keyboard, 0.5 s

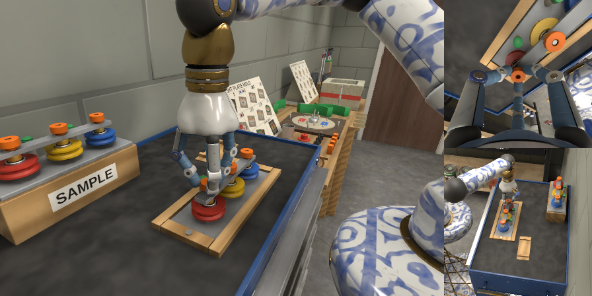R -20 218 356, 0 100 0, 95 0 -30, 24, tips 0 -20 147, 18 9 147, -17 10 147. Base. Camera 295, 0 41 91, 100 -1 0

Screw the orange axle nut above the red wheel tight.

> d1 e64 x19 thumb 0 14 -7 index -17 -10 -11 middle 16 -9 -10
